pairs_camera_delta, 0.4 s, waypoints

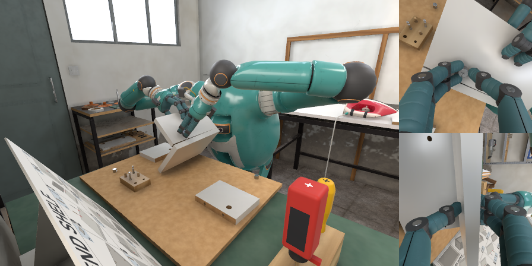R -61 -50 767, 66 64 -40, 35 -73 -59, 11, tips 0 -12 143, 12 17 147, -12 16 147. L -46 -11 697, -46 60 65, 36 -55 75, 7, tips 0 12 146, 12 -11 147, -12 -12 148. Base. Camera 391, -3 -95 -32

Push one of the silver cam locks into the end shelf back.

R: position x=+0 y=-2 z=+0 rotation rx=-0.3 ry=+0.1 rz=-0.3 grip=-11 thumb thumb_x=+0 thumb_y=+25 thumb_z=-15 index index_x=+0 index_y=-25 index_z=-12 middle middle_x=+0 middle_y=-24 middle_z=-12 | L: position x=+0 y=+0 z=+1 grip=+13 thumb thumb_x=+0 thumb_y=+7 thumb_z=-1 index index_x=+0 index_y=-7 index_z=-1 middle middle_x=+0 middle_y=-5 middle_z=-1 | base forward=+0 left=+0 turn_left=+0.0
